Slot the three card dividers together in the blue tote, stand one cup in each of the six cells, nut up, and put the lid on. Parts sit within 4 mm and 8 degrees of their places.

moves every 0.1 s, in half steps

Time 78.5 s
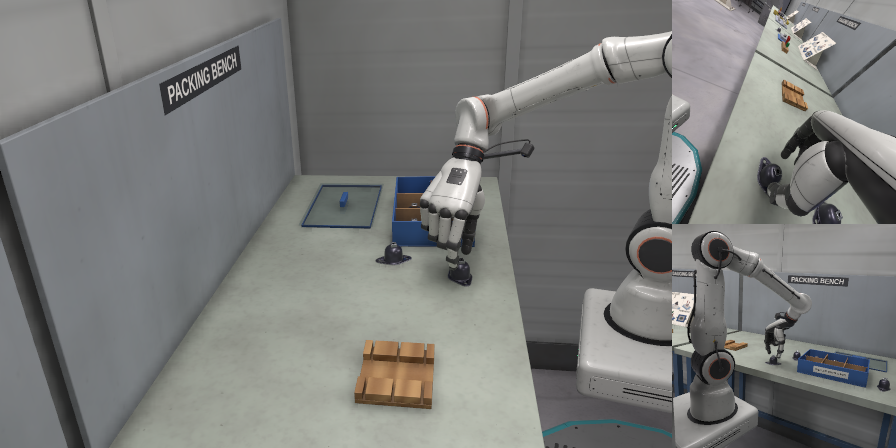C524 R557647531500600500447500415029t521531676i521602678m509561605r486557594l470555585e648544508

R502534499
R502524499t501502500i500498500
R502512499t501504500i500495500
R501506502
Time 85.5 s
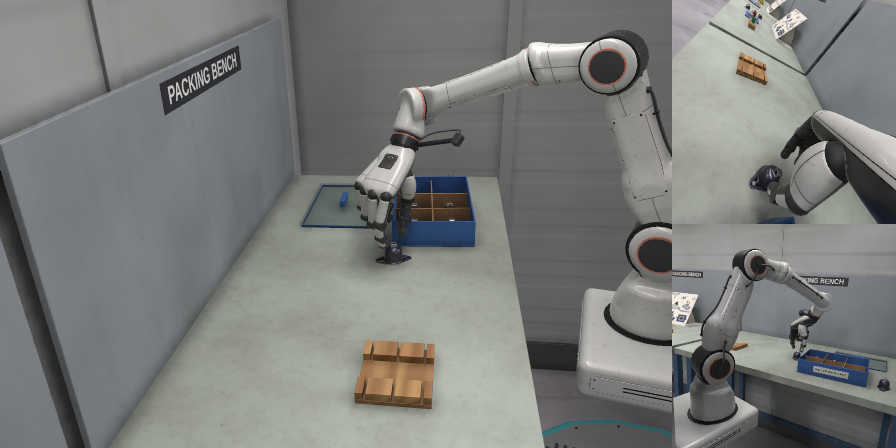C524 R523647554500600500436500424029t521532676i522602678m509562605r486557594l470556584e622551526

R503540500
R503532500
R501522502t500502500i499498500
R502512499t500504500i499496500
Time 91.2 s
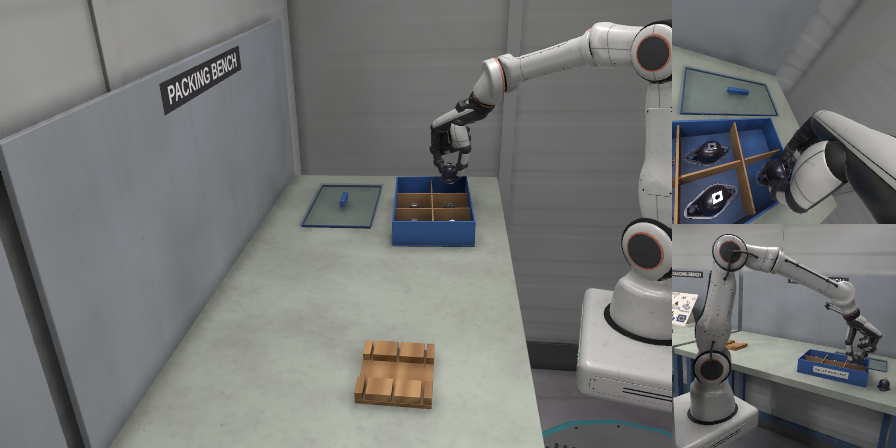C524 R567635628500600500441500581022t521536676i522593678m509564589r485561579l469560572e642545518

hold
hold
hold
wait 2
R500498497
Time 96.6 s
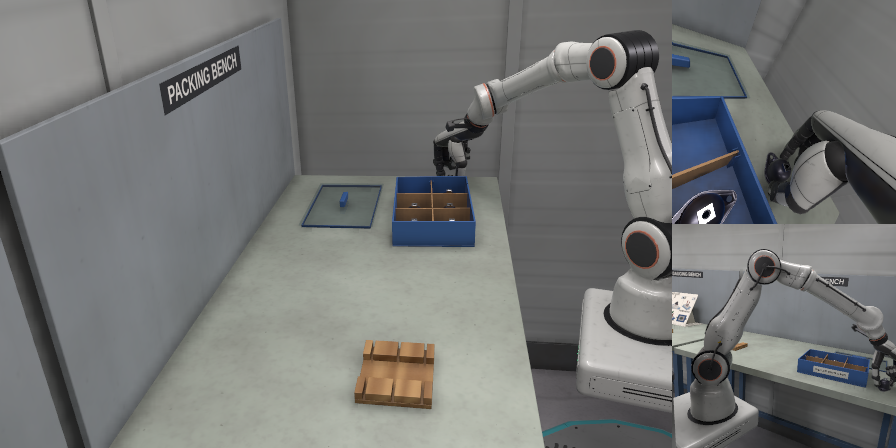C524 R573655657500600500455500589024t521533677i522596678m509562605r486557594l470555584e633553542

Rt501511498i501492498m500500496r500500496l500501497
Rt501514497i501488497m500500495l501501496
Rt501512498m500500495r500500496l501501496
Rm500500495r500500496l501501496
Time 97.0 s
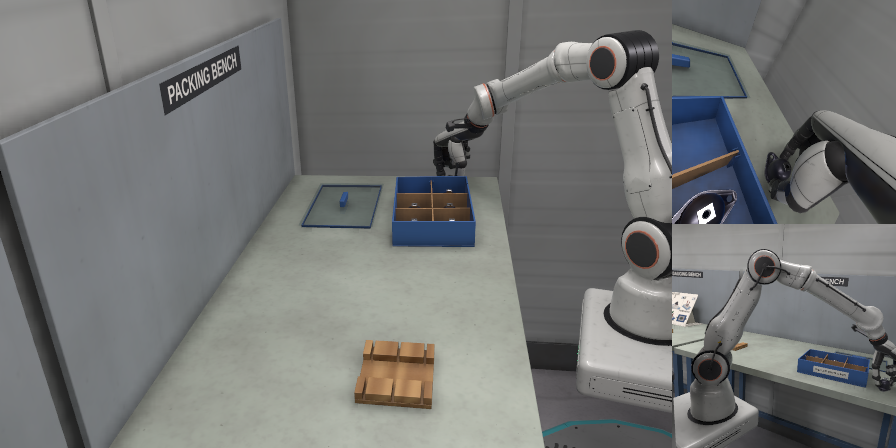C524 R573655657500600500455500589020t521537676i522594678m509562599r486557589l470557580e633553542

Rm500500496r500501496
R502494499m500500496r500501496l500501497
R502478499m500500496r500501496l500501497
R500458497m500500496r500501496l500501497
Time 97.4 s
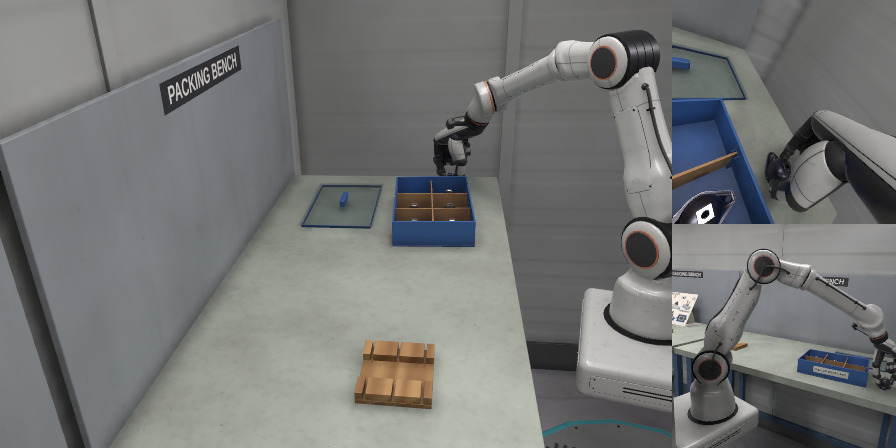C524 R573652657500600500455500589020t521537676i522594678m509562594r486558584l469558576e633553542

R495434494500492500500m500500496r500501496l500501497
R492420489500484500500
R486426485500474500500m500501497r499502498l500501498
R483450480500466500500
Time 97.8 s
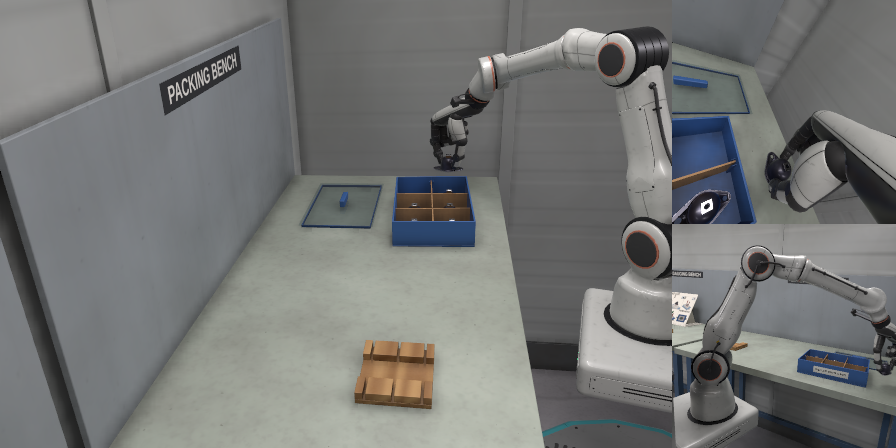C524 R571638655501600501442500581020t521537676i521594678m509563590r486559580l469560573e635551538

R482468479500464500500
R482472479498464501500m500501500r500502499
R479480478498462501500
R480484480498462501500
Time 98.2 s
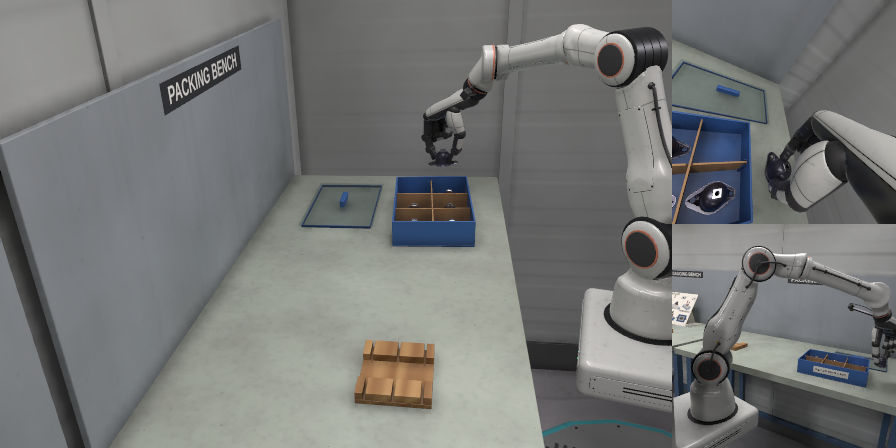C524 R566633651501600501422500562021t521537676i521594678m509564589r486561579l469560572e635551539

R480488480498462501500
R482488479498462501500
R480492477498462501500
R479494478497464502500
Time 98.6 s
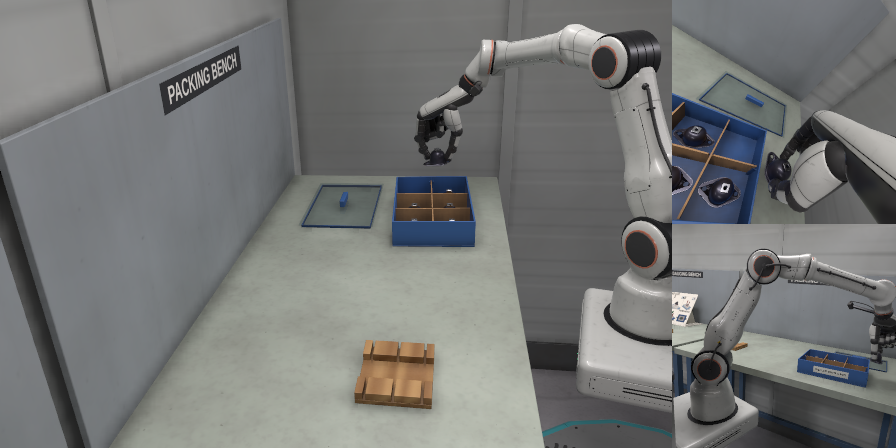C524 R562631647501600502407500538021t521537676i521594678m509564589r486561579l469560572e634553543

R480496480497464502500
R480496480498462501500
R482498479498462501500
R480498477497464500500
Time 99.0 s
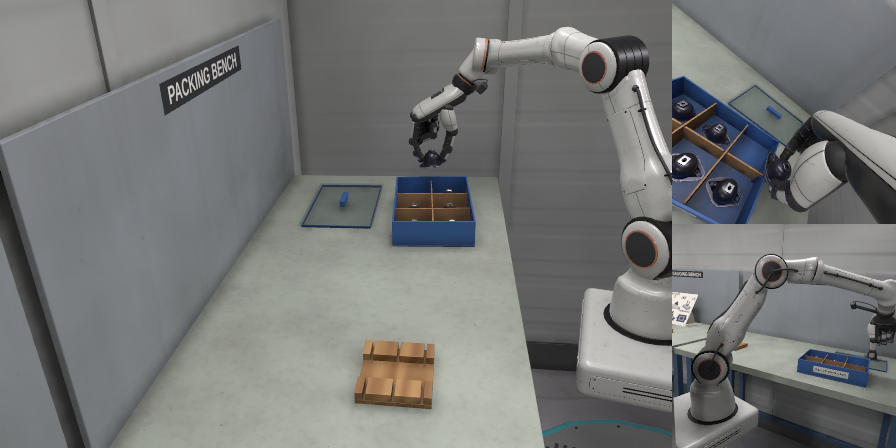C524 R558630643500600502401500514021t521537676i521594678m509564589r486561579l469560572e632556548

R480500477497464500500
R480502480498462501500
R480502480498462501500
R480502477497462500500
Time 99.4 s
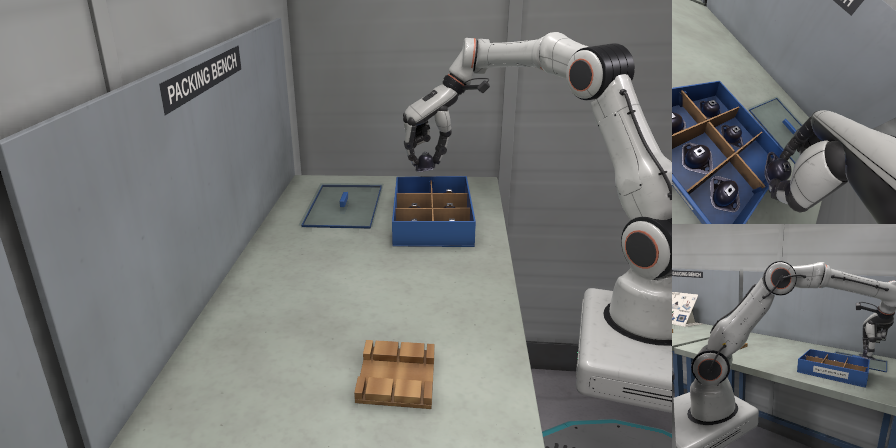C524 R553631639500600502401500485021t521537676i521594678m509564589r486561579l469560572e628560554

R480504477497464500500
R479506478497464500500
R482506479497464500500t500511497
R482508479497462500500
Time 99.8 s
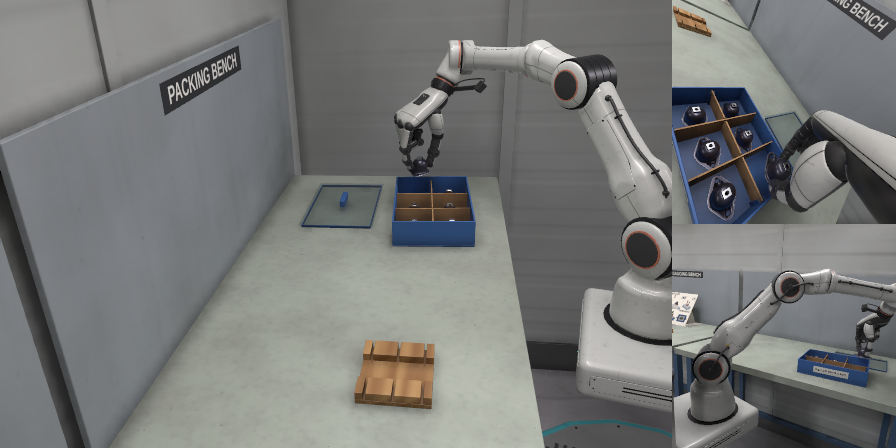C524 R548632634500600501410500455021t521537676i521594678m509564589r486561579l469560572e623566560

R482510479499464498500
R483512480499468498500
R488512484497476500500
R493512490497486500500
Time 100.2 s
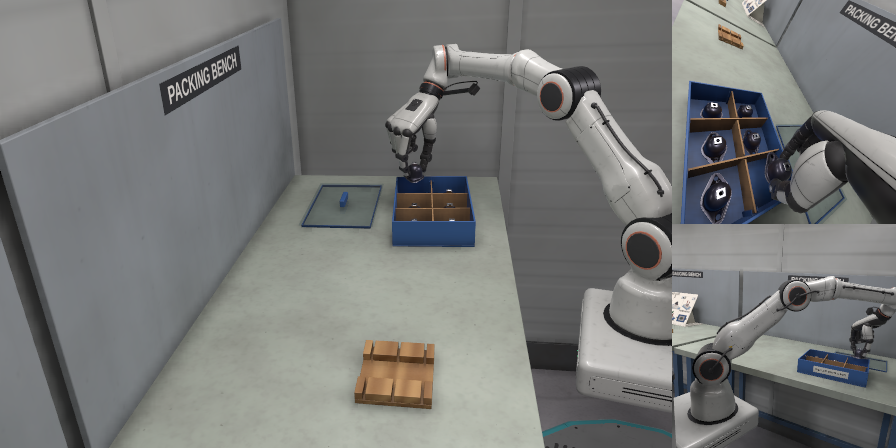C524 R545635631500600500422500437021t521537676i521594678m509564589r486561579l469560572e618573565

R496506495500494500500
R500498497500498500500
hold
hold
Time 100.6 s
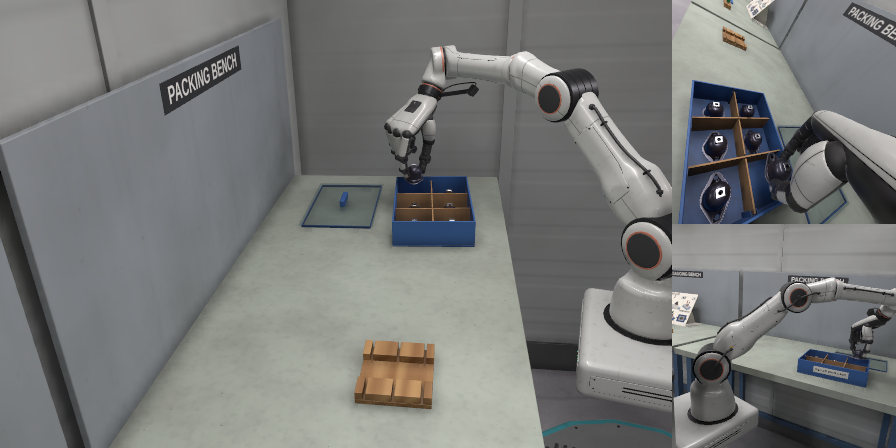C524 R544636631500600500423500436021t521537676i521594678m509564589r486561579l469560572e617574565

R502520499
R502540499
R502556499
R500556497
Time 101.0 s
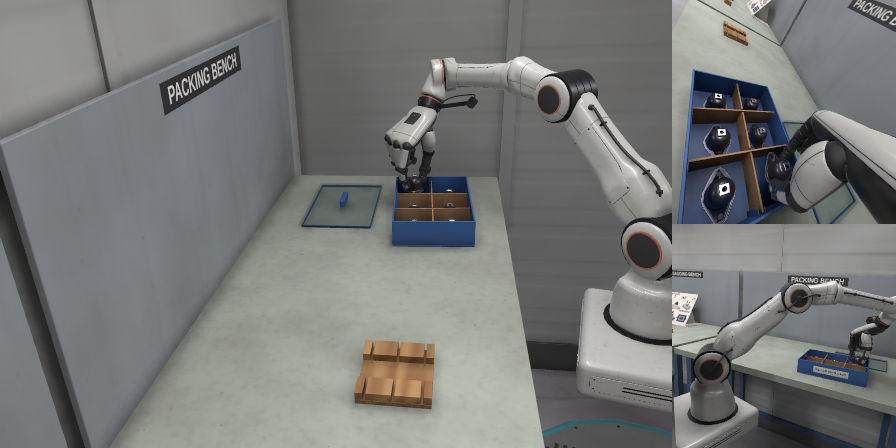C524 R544645631500600500423500436021t521537676i521594678m509564589r486561579l469560572e617575566

R502554496
R503542498
R502526499
R502514499t500508498i502492498
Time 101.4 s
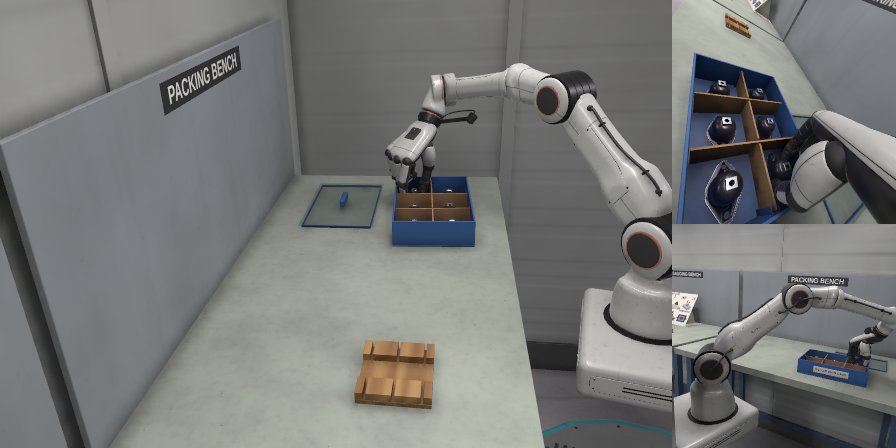C524 R544654631500600500423500436021t521537676i521594678m509563589r486561579l469560572e616575566

Rt500503500i501497500
R500498497t500499500i500501500
Rt500499500
hold
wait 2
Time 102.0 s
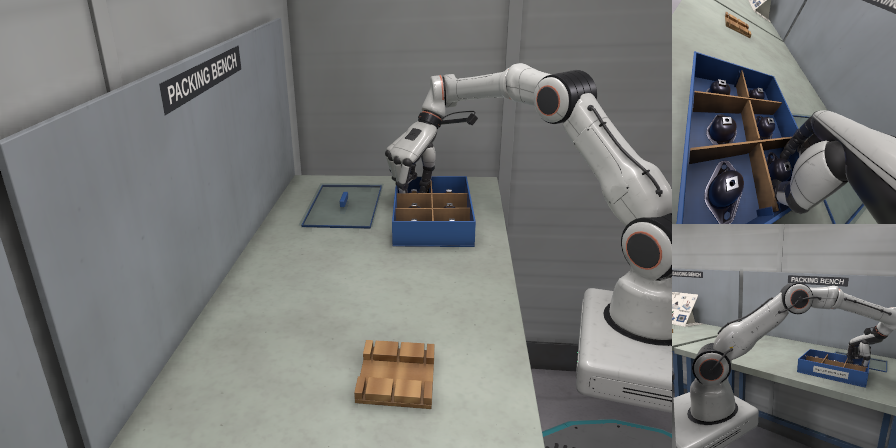C524 R544654631500600500423500436023t521536676i522596678m509563589r486561579l469560572e616575566

R502476499
R502452499
R500422497
R500408497i500501500m500499505r500499502l500499502
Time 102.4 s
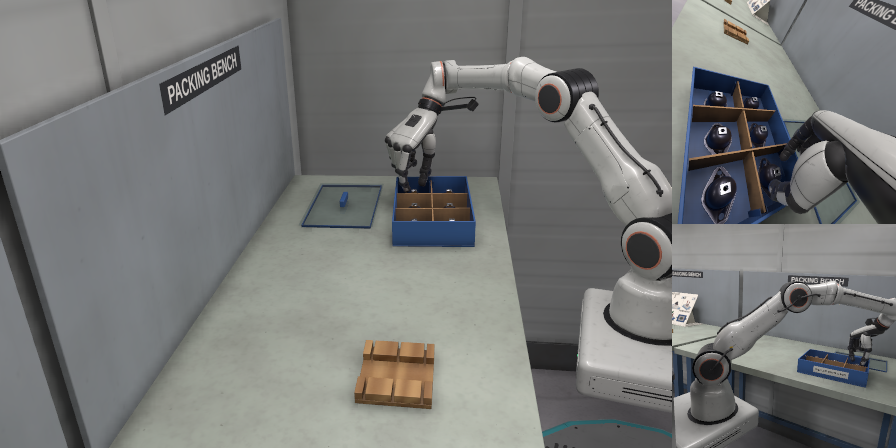C524 R544645631499600500423500436023t521536676i522596678m509564589r486561579l469560572e617574565

R500418497t501499500i500502500m500499508r500497509l501497507
R503442498499500498500m500500508r500498506l501498505
R502470499m500500506r500496506l501498507
Rm500501505r500497505l500500504
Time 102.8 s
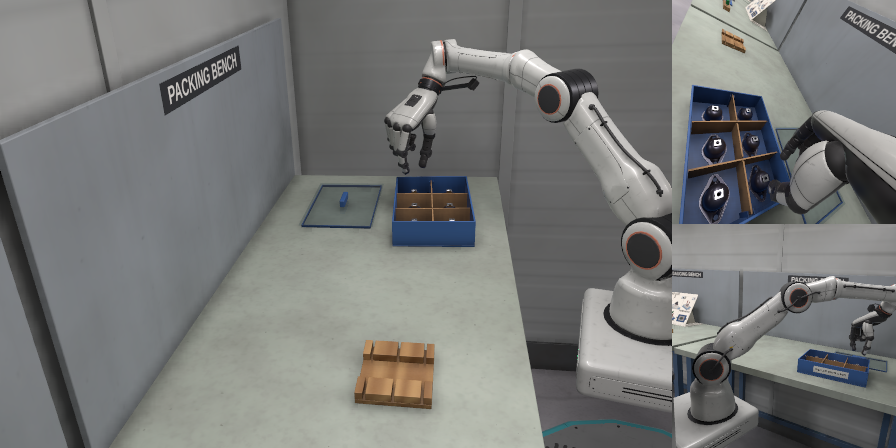C524 R544632631500600500423500436024t521535676i522598678m509562599r486556588l469556580e617574566

Rm500500503l500500502
Rm500500503r500500503l501500502
Rm500499504
Rt500494502i500507502m499500507r500501501
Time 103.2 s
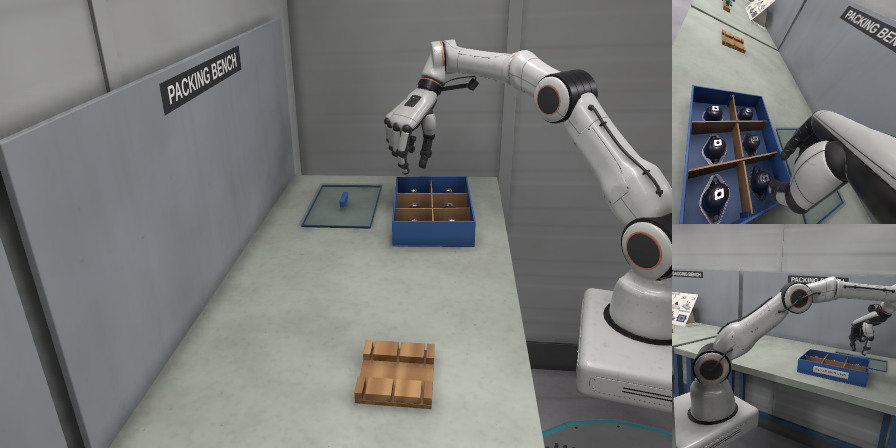C524 R544632631500600500423500436024t521535676i522598678m509562603r486556592l470556583e617575566

Rt499479503i500524503m498503530l500499501
Rt500466502i508539501m497532560r500501501l500499501
Rt501463499i509536498m499576564l500499501
Rt501472497i506520497m501572539r500501501
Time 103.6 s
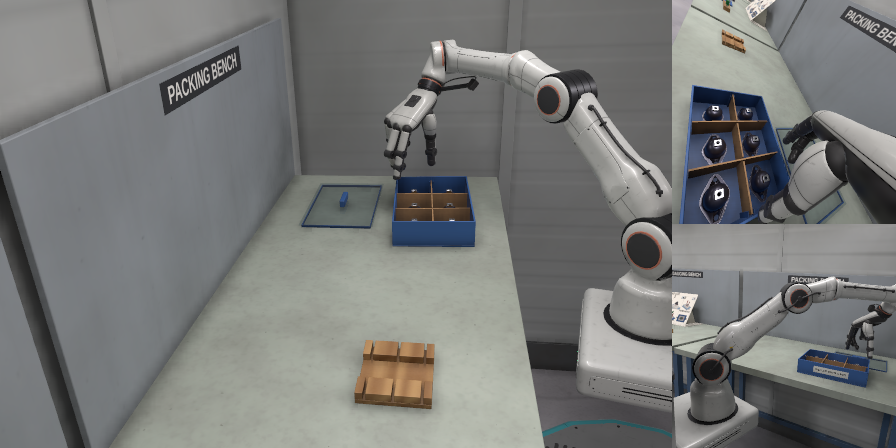C524 R544632631500600500423500436113t522495678i530642679m506615676r486557593l469555584e617575566

Rt500484496i505511497m503550510
Rm502521500
hold
hold
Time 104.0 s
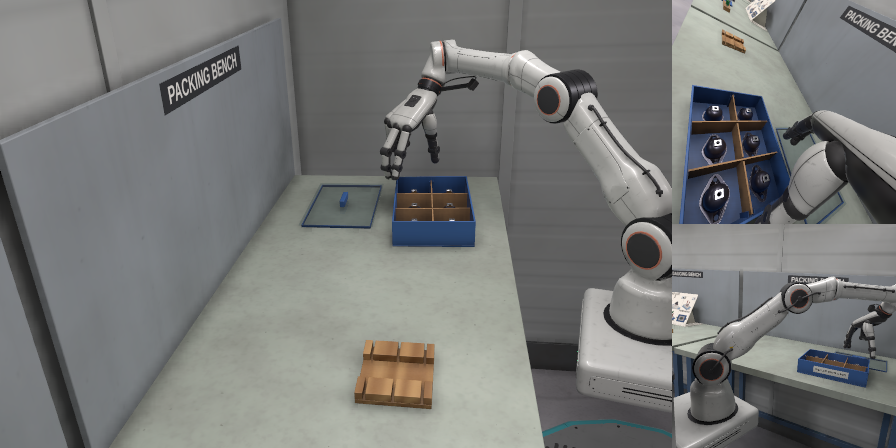C524 R544632631500600500423500436136t521485675i533649677m509649678r486557593l469555584e617575566

Rt500499500
hold
hold
hold
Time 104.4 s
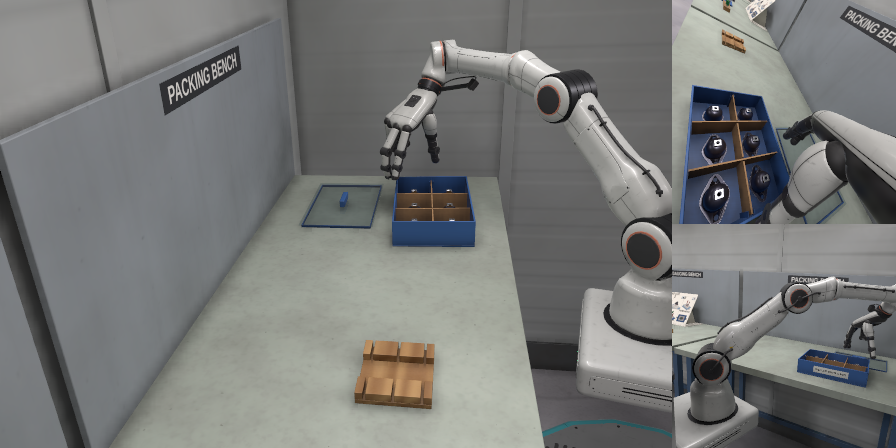C524 R544632631500600500423500436136t521484675i533649677m509649678r486557593l469555584e617575566

R487488500500508500500t500504501i500492501m500496499
R471480502500516500500t500509501i500487501m500491499
R454486502500522500500t500511501i500486501m500488500
R441496504501530502500t500513500i500488500m500487500
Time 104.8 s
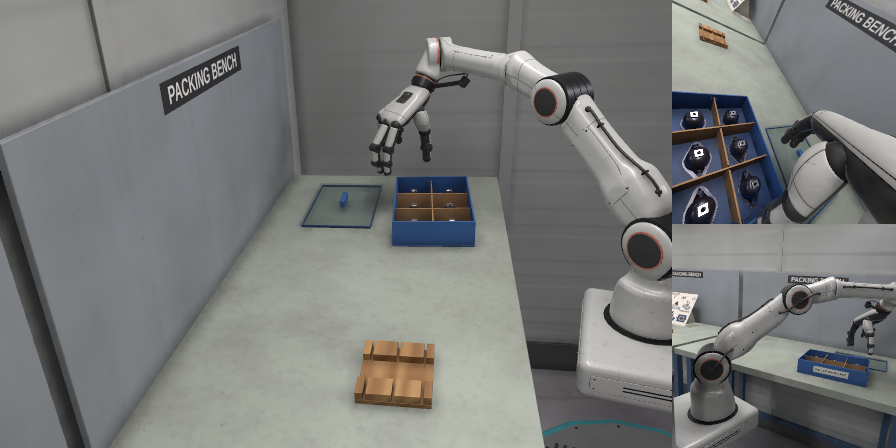C524 R537630632501600499415500447120t521495677i533634678m509638678r486557593l469555584e615576566

R432502506501534502500t500512500i500488500m500487500
R432504506503534500500t500512500i500489500m500488500
R433508507504534502500t500513500i500488500m500488500
R430510507504536505500t500512500i500488500m500488500
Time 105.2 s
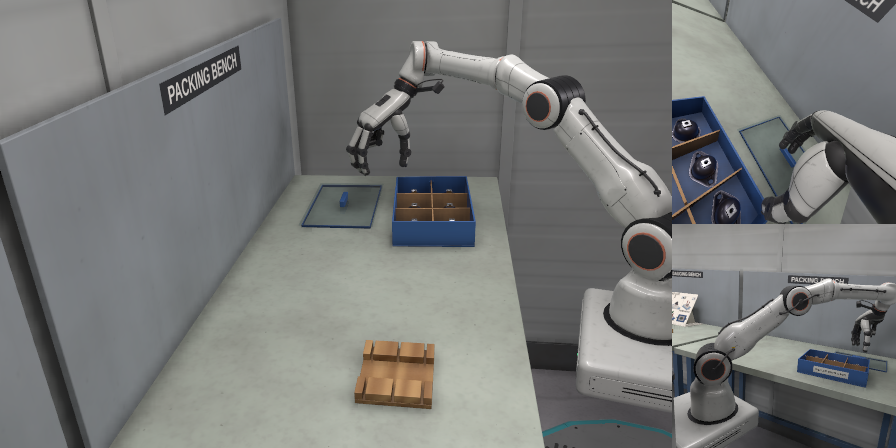C524 R522632634502600499404501471087t521511677i533618678m509621678r486557593l469555584e610577564

R430514507502536503500t500511500i500488500m500488500
R430516507504534502500t500510500i500488500m500488500
R432520509505534504500t500510500i500488500m500488500
R433524507504534505500t500510500i500488500m500488500
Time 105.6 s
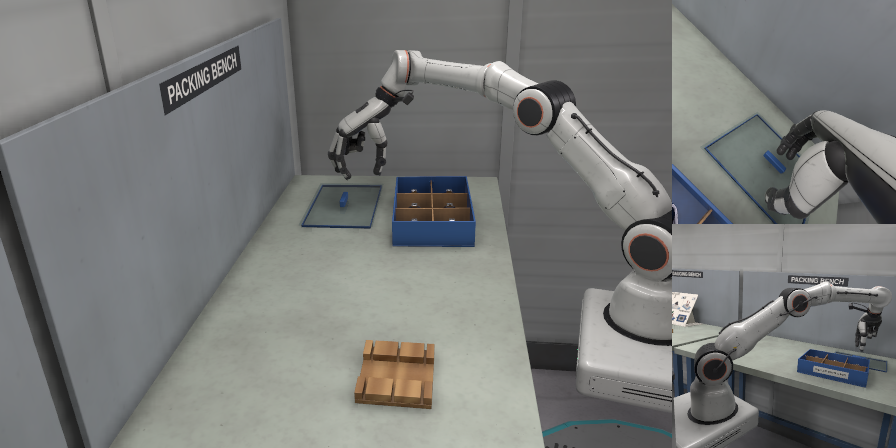C524 R507636636501600499400501497058t521525677i533602678m509605678r486557593l469555584e605579563

R436530508502534503500t500509500i500488500m500489500
R440534507504530502500t500510500i500494500m500489500
R460534503504520502500t500510500i500494500m500490500
R480524500502510503500t500510500m500495500
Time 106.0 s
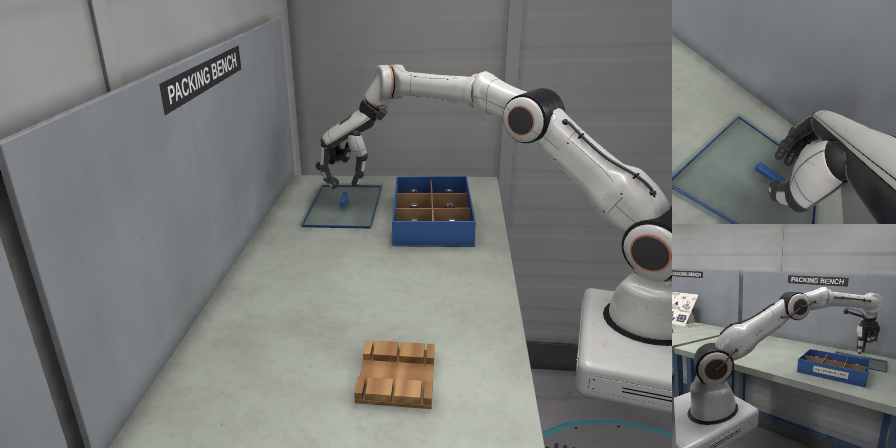C524 R497643637502600499401502514036t521535677i533593678m509593678r486557593l469555584e600583561

R493512500t500500499m500499500
Rt500504499i500496499m500497499r500500498l501500499
Rt500503500i501500500m500499500r500500501l501500500
Rt500503500i500499500m500499500r499500500
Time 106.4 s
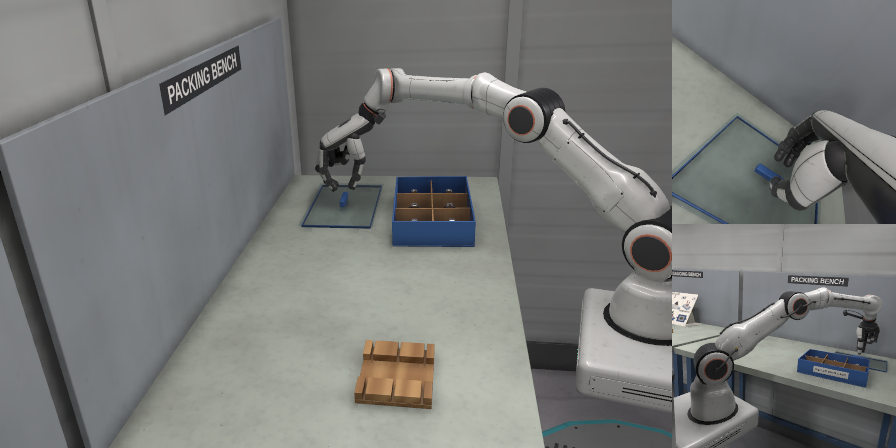C524 R496645637500600500401500516027t522542676i534589678m509590677r486557593l470555584e600583561

Rt500506499i499497499m500497499r500501497l500501497
Rt500499500i500501500m500501500r500500501l500500501
R502504499t500503500i500499500m500499500r500500501l500500501
R502516499t500498501i501502501m500501501r500500502
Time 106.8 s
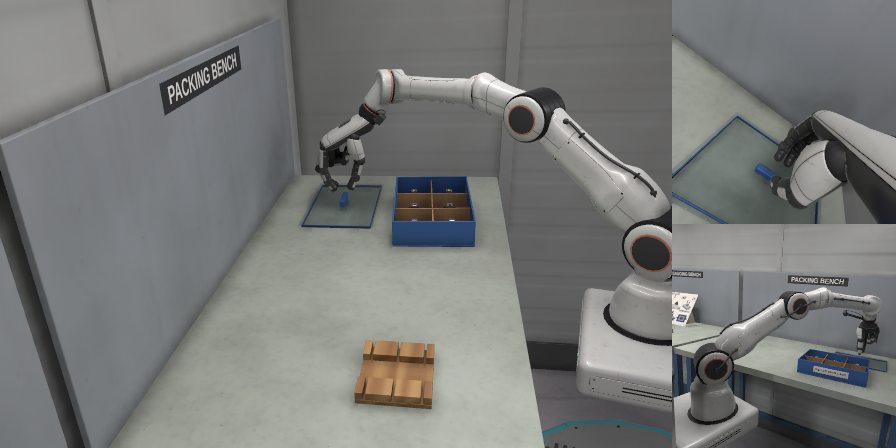C524 R496646637500600500401500516024t522544676i533588678m509589677r486557593l470555584e600582561

R502526499t500503500i500499500m500498500r500500499l501500499
R503532498t500499501i500502500m500501501r500500501l501500500
R502528499r500500501
R500522497m500502500r500500501l500500501
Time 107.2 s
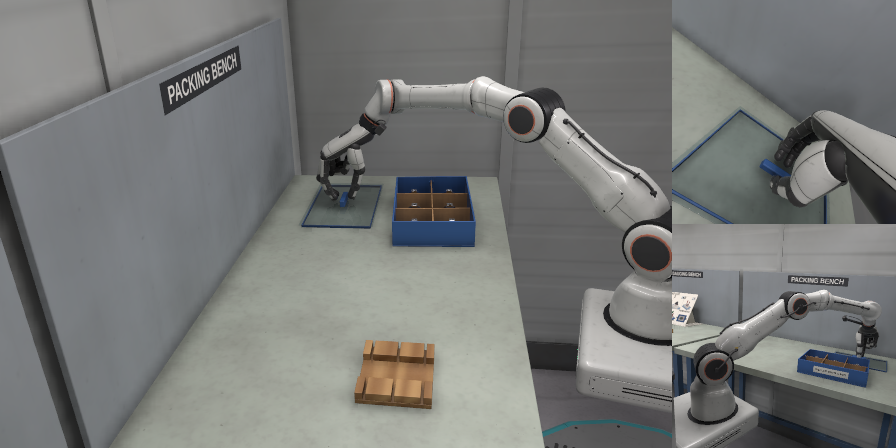C524 R496652637500600500401500516025t522543677i534590678m509589678r486557594l470555584e600583561

R500514497t500506500i500495500m500494500
R503508498i500495500m500495500
Rt500506500i500495500m500495500
Rt500505500i500495500m500494500
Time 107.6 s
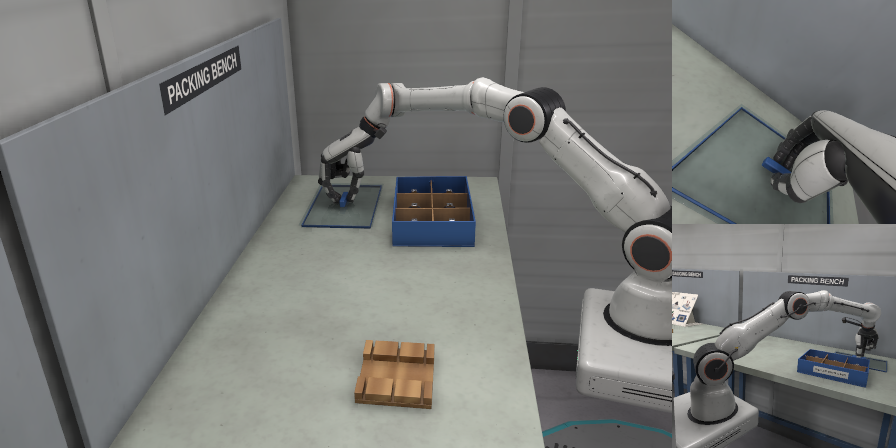C524 R496654637500600500401500516016t522548677i534585678m509585678r486557594l470555585e600582561

Rt499501500i500495500
Ri500495500m500498500
Rt500507498i499497499m500497498r500500499
R502500499t501520494i498493497m500492496r500501496l500501497
Rt503531489i498488495m499487494r500500496l501501496
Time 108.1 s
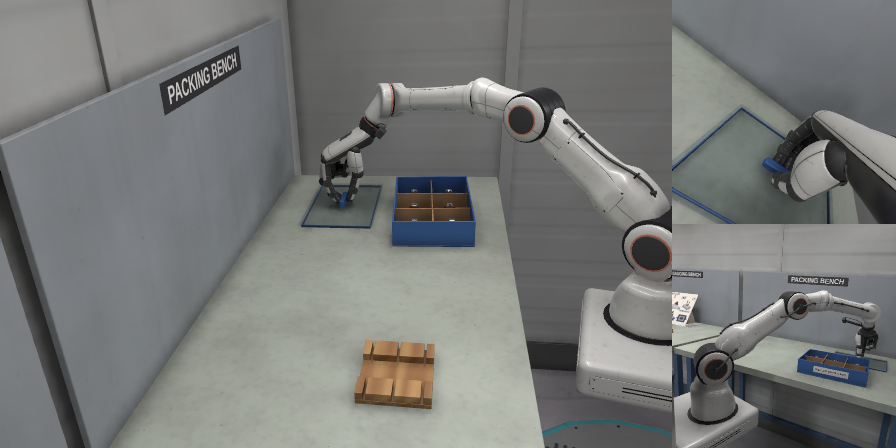C524 R496654637500600500401500516010t522550677i533581678m509581678r486557593l470556584e600583561

Rt503533487i498486494m499485493r500500496
Rr500500496l501501496
Rr500500496
Rr500501496l501501497
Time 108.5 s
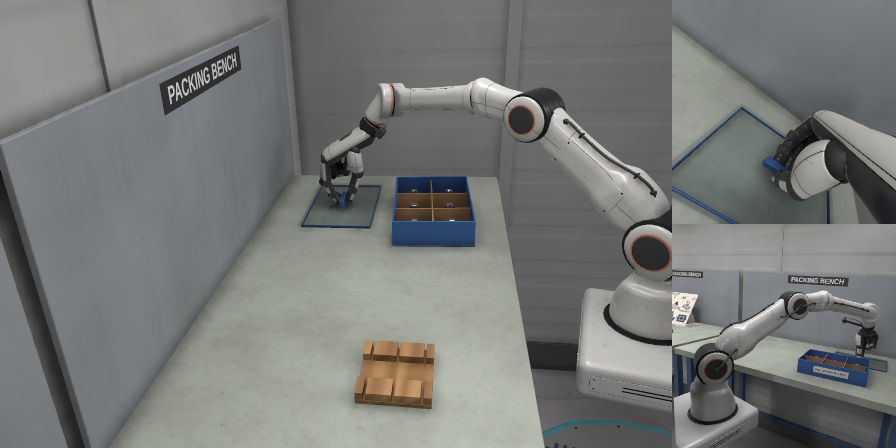C524 R496654637500600500401500516008t522552677i534581678m510581678r486557588l470557579e600583561

Ri497485495r500501496l500501497
hold
R500490497t503531488m498484493r499501496l500501497
R500474497
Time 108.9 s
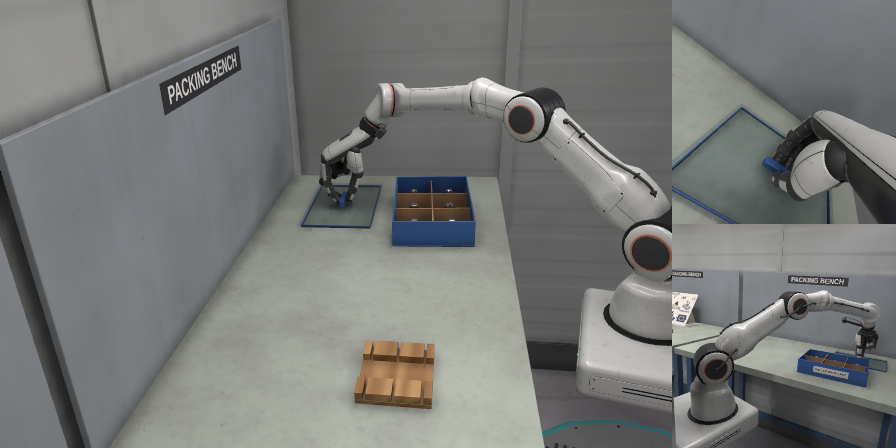C524 R496654637500600500401500516008t522552677i534581678m509581678r486558583l470558575e600582561

R505448496r499501497l500501497
R511422494
R524416485r500502498
R538426471
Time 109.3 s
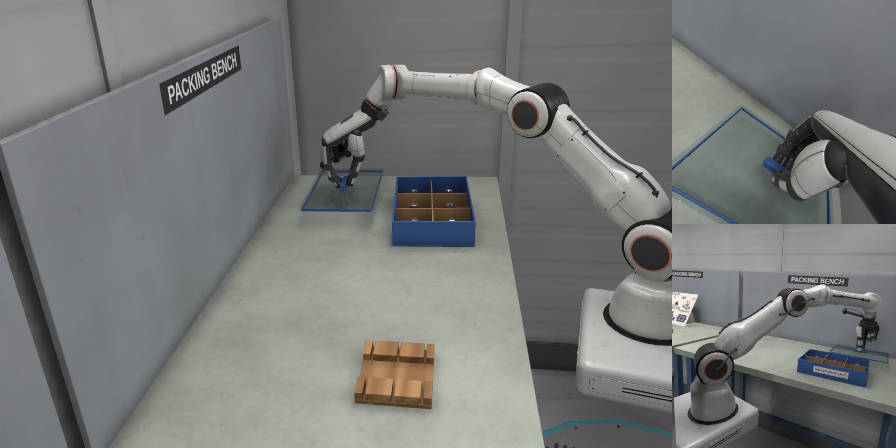C524 R498640636500600500401500516008t522552677i534581678m509581678r486559580l469559572e602578559

R554438459
R567450453500498500500
R574464449
R576474448499498498500
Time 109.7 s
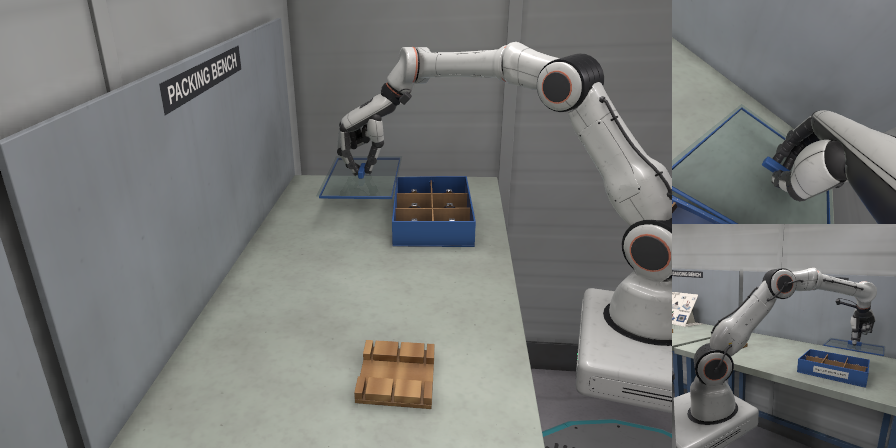C524 R512630626499600501401499515008t522552677i534581678m509581678r486560579l469559572e614562548

R578480447
R581486445498496497500
R582492443
R582496443
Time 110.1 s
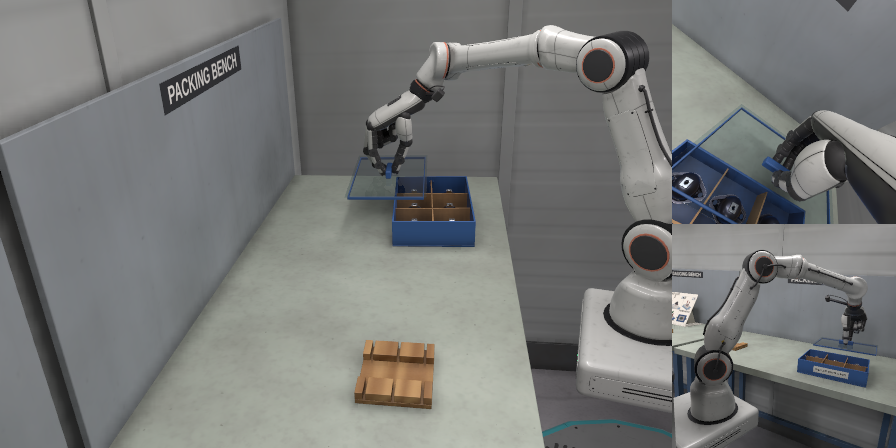C524 R529627615499600501401499514008t522552677i534581678m509581678r486560579l469559572e627551534

R576502445498498497500
R576508448498496497500
R560512460
R540514473
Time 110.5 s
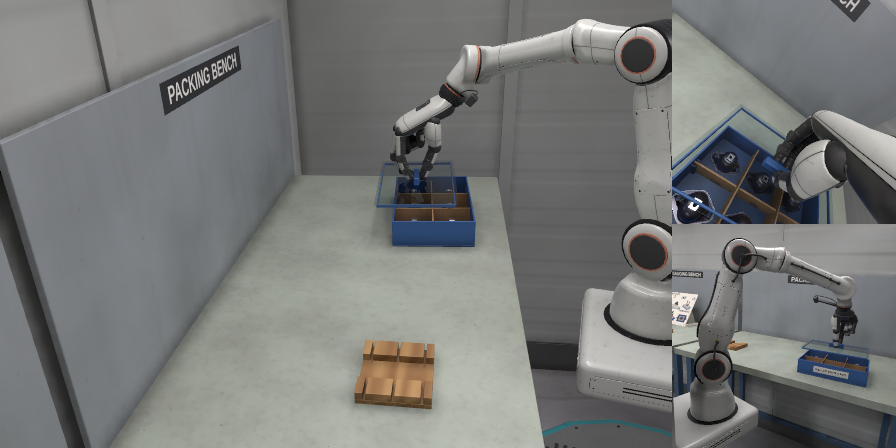C524 R544628604499600501401499512008t522552677i534581678m509581678r486560579l469559572e638546522

R518510487
R506504495
hold
hold
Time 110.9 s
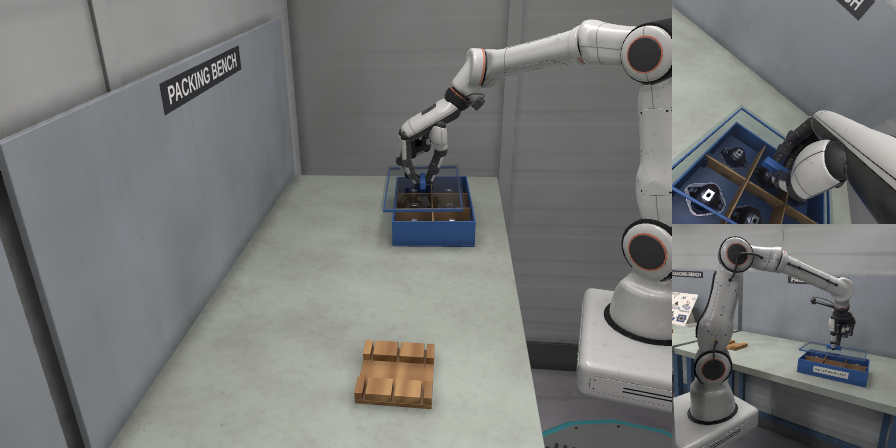C524 R546630602500600500401500512008t522552677i534581678m509581678r486560579l469559572e639546521

hold
hold
hold
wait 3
R510502503499500506500
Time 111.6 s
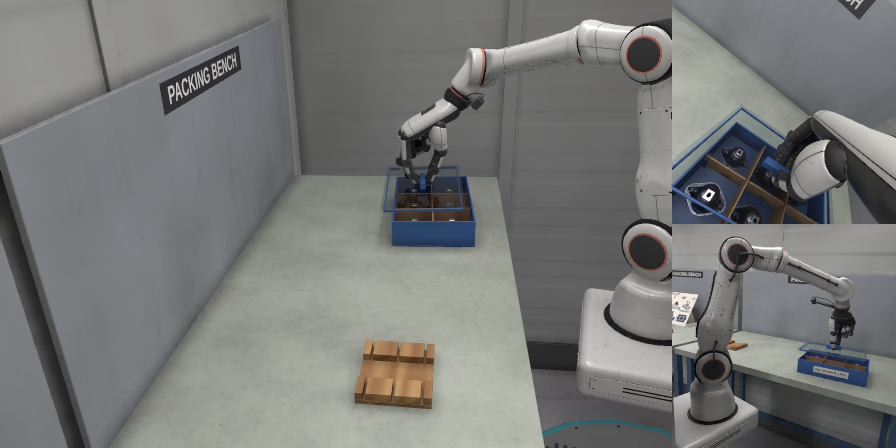C524 R546630602500600500401500512008t522552677i534581678m509581678r486560579l469559572e639546521

R519508506499500508500
R526514508499498508500
R526518508498498507500
R520518507498500504500
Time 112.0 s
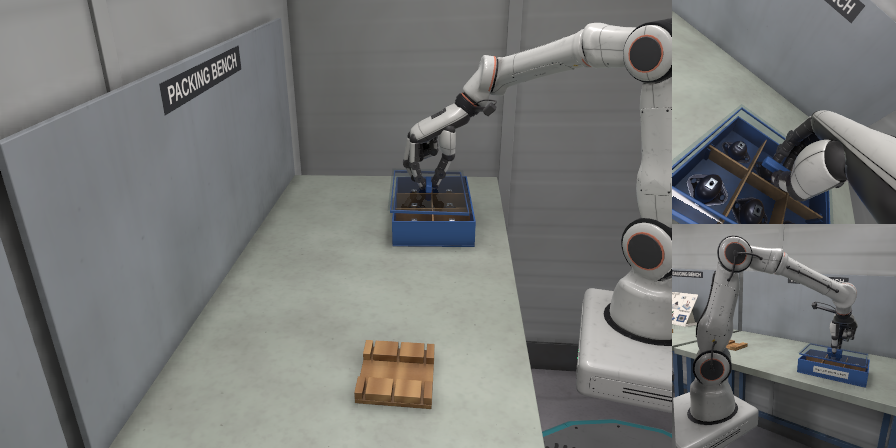C524 R550633604494600499401495511008t522552677i534581678m509581678r486560579l469559572e640546521

R516516505t504531488i496485494
R511510504
R510504507
R508504504502500499500
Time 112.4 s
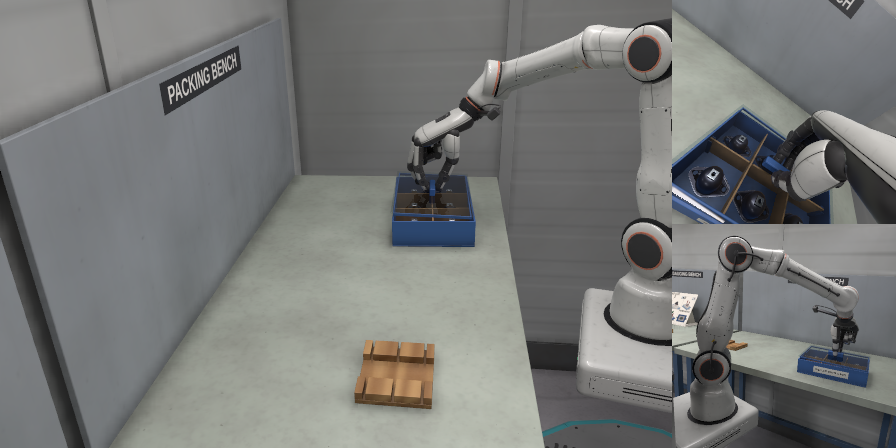C524 R553636606494600499401494511008t522552677i533581678m508580678r486560579l469559572e640546522

R506504498504500499500
R502506496504500495500
R500506497501500492500
R500508500
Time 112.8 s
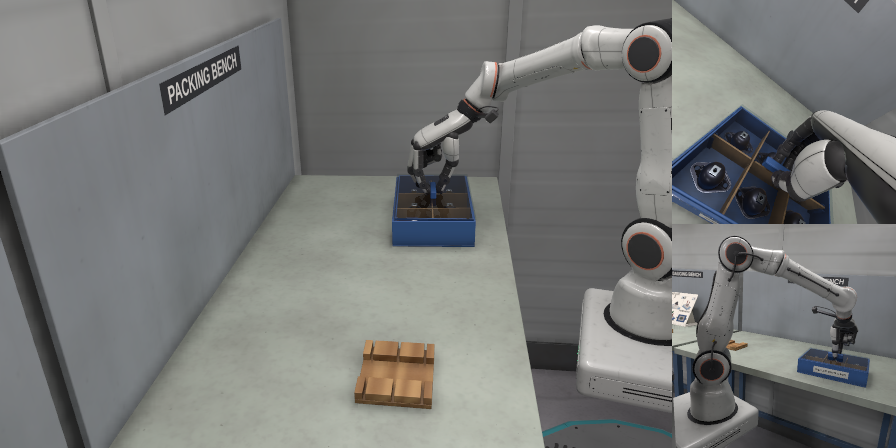C524 R553638605498600500401498511008t521552677i533581678m508581678r486560579l469559572e640546522

R500506500500502497500
R500502497
R500500497500500500500
R502498499
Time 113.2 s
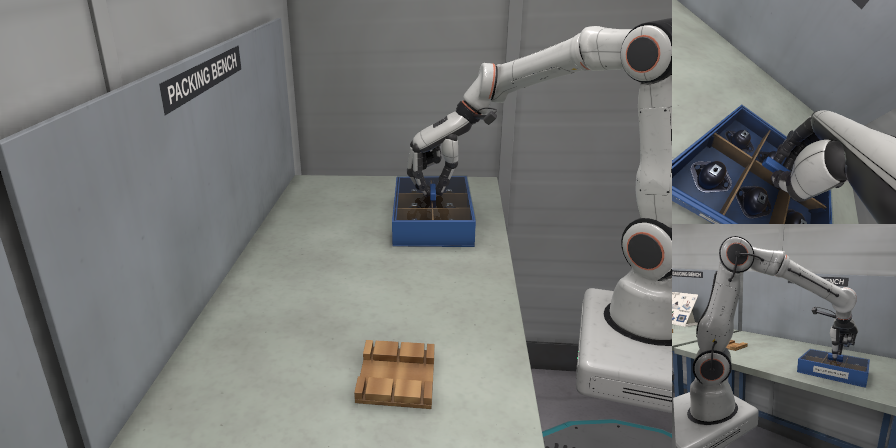C524 R553639605499600500401499511008t521552677i533581678m508581678r486560579l469559572e640546522

hold
R502500499t503524491i498488495m500488494
R502498499t501508498i499496499m500496499
Rt500499500i500501500m500501500
Rt500499500i500501500m499501500
R502494499t500499500i500502500m500502500
R502478499t500498500i500502500m500502500
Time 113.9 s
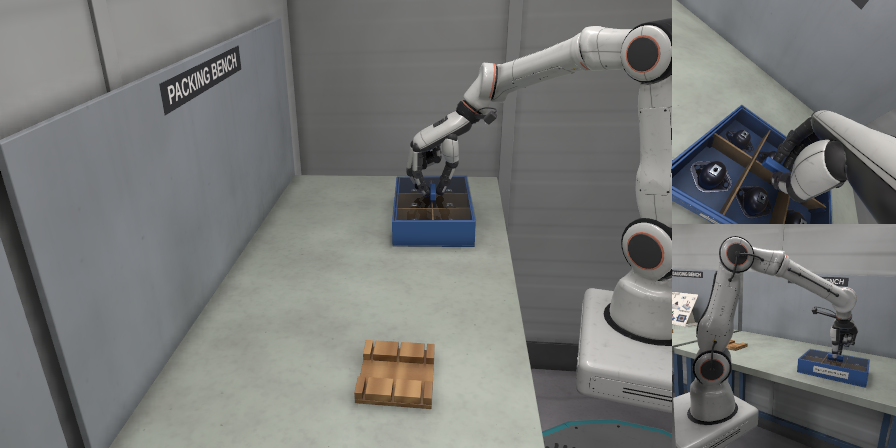C524 R553639605499600500401499511013t521549677i533583678m509583679r486560579l469559572e640546522

R502458499
R506434498t500493499i500507499m500507499r500498503l500499502
R513418498t500489499i500512499m500512499r500497509l501497508
R522410496t500486500i501514500m500514500r500500507l500498505
